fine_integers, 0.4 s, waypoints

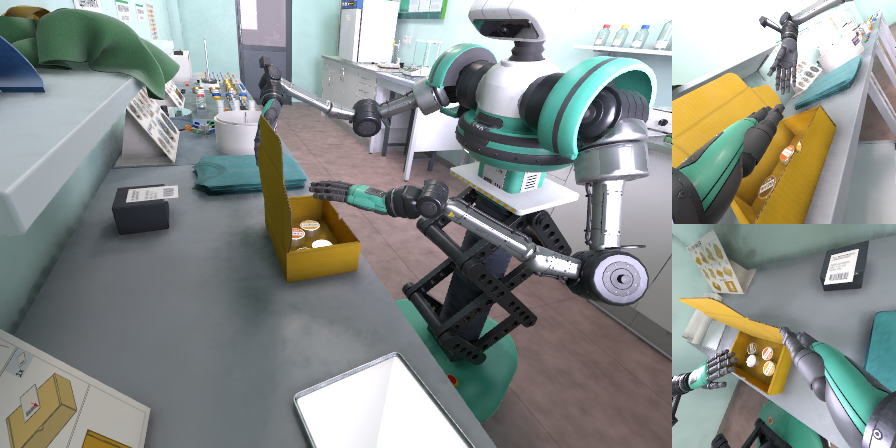R 552 -218 978, -54 72 -43, 80 30 -52, 28, tips 61 101 75, 26 139 101, 4 147 108, -17 142 100, -39 121 88. L 470 28 861, 35 -37 -86, -58 64 -51, 30, tips 55 -104 75, 27 -144 97, 4 -153 102, -18 -145 97, -40 -123 85. Base. Camera 733 662 1244, -31 -81 -50, -95 32 7
55154,-21806,97843,-14050,-14592,-1965,2759,6128,10078,7541,2627,13937,10101,436,14737,10833,-1718,14198,10038,-3895,12071,8804,47024,2785,86123,-10257,26631,-7187,2994,5506,-10355,7480,2660,-14373,9666,449,-15324,10190,-1755,-14511,9747,-3980,-12303,8520,0,0,0

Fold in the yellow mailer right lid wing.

55645,-21762,97801,-14050,-14595,-1967,2953,5594,10372,7513,2713,14371,9681,444,15331,10237,-1792,14528,9699,-3979,12266,8503,47049,2783,84469,-10256,26631,-7189,2976,5517,-10348,7482,2676,-14379,9665,444,-15310,10241,-1747,-14526,9729,-4002,-12267,8537,-3,14,0
